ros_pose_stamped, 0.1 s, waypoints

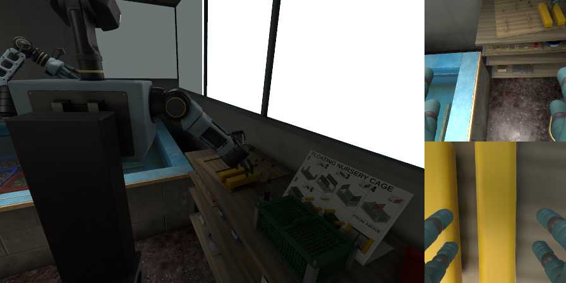R 418 -578 107, 11 -25 -96, -92 -39 -1, 77, tips 18 -47 131, 19 47 131, -19 47 131, -19 -47 131. L 493 275 588, 37 -71 -60, -93 -33 -17, 112, tips 19 66 131, 19 -66 131, -19 -66 131, -19 66 131. Base. Camera -558 -292 641, 94 -9 -34, -9 -100 2
right_pose: {position: {x: 0.4178, y: -0.5781, z: 0.1068}, orientation: {x: 0.825, y: -0.548, z: 0.118, w: 0.074}}
right_gripper: {position: 0.0774}
right_thumb: {thumb_x: 0.0184, thumb_y: -0.0471, thumb_z: 0.1314}
right_index: {index_x: 0.0186, index_y: 0.0465, index_z: 0.1311}
right_middle: {middle_x: -0.0186, middle_y: 0.0465, middle_z: 0.1310}
right_ring: {ring_x: -0.0186, ring_y: -0.0467, ring_z: 0.1308}
left_pose: {position: {x: 0.4930, y: 0.2748, z: 0.5885}, orientation: {x: 0.710, y: -0.545, z: 0.404, w: 0.189}}
left_gripper: {position: 0.1117}
left_thumb: {thumb_x: 0.0186, thumb_y: 0.0661, thumb_z: 0.1310}
left_index: {index_x: 0.0186, index_y: -0.0661, index_z: 0.1310}
left_middle: {middle_x: -0.0186, middle_y: -0.0662, middle_z: 0.1310}
left_ring: {ring_x: -0.0186, ring_y: 0.0661, ring_z: 0.1310}
base: {forward: 0.0000, left: 0.0000, turn_left: 0.000}

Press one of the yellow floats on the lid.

right_pose: {position: {x: 0.4167, y: -0.5778, z: 0.0627}, orientation: {x: 0.825, y: -0.548, z: 0.117, w: 0.074}}
right_gripper: {position: 0.0630}
right_thumb: {thumb_x: 0.0184, thumb_y: -0.0400, thumb_z: 0.1313}
right_index: {index_x: 0.0186, index_y: 0.0381, index_z: 0.1311}
right_middle: {middle_x: -0.0186, middle_y: 0.0381, middle_z: 0.1310}
right_ring: {ring_x: -0.0186, ring_y: -0.0366, ring_z: 0.1308}
left_pose: {position: {x: 0.4931, y: 0.2747, z: 0.5884}, orientation: {x: 0.710, y: -0.545, z: 0.404, w: 0.189}}
base: {forward: -0.0002, left: 0.0001, turn_left: 0.000}
